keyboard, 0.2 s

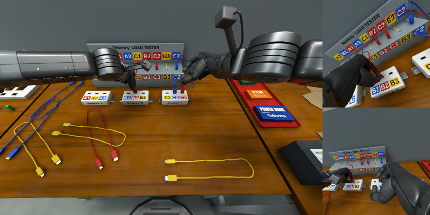R 67 234 335, -69 70 16, 23 0 97, 15, tips 17 26 107, 17 68 108, 7 43 74, -10 40 66, -21 39 59. L -123 355 418, 7 99 10, 8 9 -99, 0, tips 15 -38 124, 16 -56 125, 7 -45 63, -10 -43 56, -22 -41 52. Base. Head 0 36. Camera 424, 0 76 65, 100 0 0

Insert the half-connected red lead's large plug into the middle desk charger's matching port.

L> d1 f1 thumb 0 -1 -1 index 0 1 -1 little 1 0 -1
